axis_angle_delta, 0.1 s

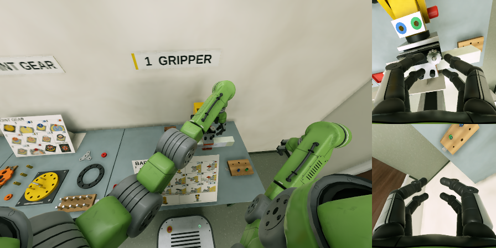R 353 -520 1065, 22 -26 -94, 77 64 0, 24, tips 19 -20 147, 18 20 147, -18 20 147, -18 -20 146. L 528 -195 1060, -4 2 -100, -28 -96 -1, 38, tips 19 27 146, 18 -27 147, -18 -27 147, -18 27 147. Base. Camera 111 -10 1611, 65 -6 -76, -9 -100 0

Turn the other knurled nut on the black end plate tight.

right position: 0.0 0.0 0.0; rotation: -0.91 -0.42 0.02 0.1; gripper: 2.4; index: 0.0 0.1 0.0; middle: 0.0 -0.1 0.0; ring: 0.0 0.1 0.0
left position: 0.0 0.0 -0.1; rotation: -0.10 -0.12 -0.99 0.1; gripper: 3.2; thumb: 0.0 -0.3 0.0; index: 0.0 0.4 0.0; middle: 0.0 0.4 0.0; ring: 0.0 -0.4 0.0
base: 0.0 0.0 0.0
